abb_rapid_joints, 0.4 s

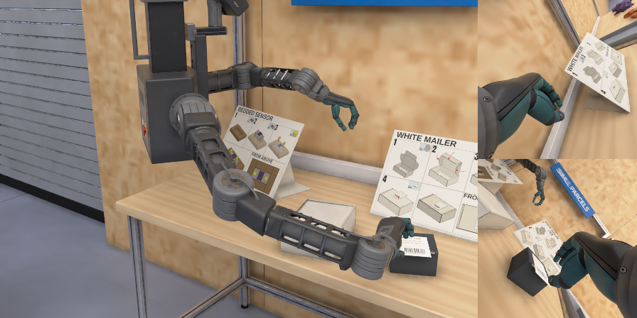R joints -1 69 3 49 -21 79 58, 472 -653 127, 69 32 -65, 33 65 68, 31, tips 15 24 124, 21 69 125, 4 70 125, -13 70 122. L joints 92 23 -87 97 47 -69 66, 620 -33 265, 25 -7 -97, -93 25 -26, 10, tips 15 -34 124, 21 -60 125, 4 -60 125, -12 -60 122. Torso joints 333. Base. Camera -218 -1728 758, 24 92 -31, 97 -26 -2
T_ROB_R: MoveAbsJ [-1.3,69.1,2.8,49.1,-20.9,79.3,58.1], vmax, fine, tool0;
T_ROB_R: g_MoveTo 30.9;
T_ROB_R: Set_thumb [15.0,23.7,124.3];
T_ROB_R: Set_index [21.1,69.5,125.1];
T_ROB_R: Set_middle [4.0,69.6,125.2];
T_ROB_R: Set_ring [-12.7,70.3,121.6];
T_ROB_L: MoveAbsJ [92.4,23.2,-86.6,96.7,46.6,-68.5,66.2], vmax, fine, tool0;
T_ROB_L: g_MoveTo 10.2;
T_ROB_L: Set_thumb [14.7,-34.3,124.2];
T_ROB_L: Set_index [20.5,-59.5,125.0];
T_ROB_L: Set_middle [3.9,-59.5,125.3];
T_ROB_L: Set_ring [-12.3,-60.3,122.0];
Set_torso [332.9];
Set_base [0.0,0.0,0.0];

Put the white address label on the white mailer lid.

T_ROB_R: MoveAbsJ [3.0,67.5,-0.1,46.9,-22.7,79.8,57.5], vmax, fine, tool0;
T_ROB_R: g_MoveTo 30.6;
T_ROB_R: Set_thumb [15.3,23.9,124.4];
T_ROB_R: Set_index [21.1,68.7,125.1];
T_ROB_L: MoveAbsJ [92.3,23.3,-86.7,96.8,46.5,-68.5,66.2], vmax, fine, tool0;
T_ROB_L: g_MoveTo 10.1;
T_ROB_L: Set_thumb [14.6,-34.1,124.2];
T_ROB_L: Set_index [20.5,-59.7,125.0];
T_ROB_L: Set_middle [3.9,-58.9,125.4];
T_ROB_L: Set_ring [-12.3,-60.0,122.0];
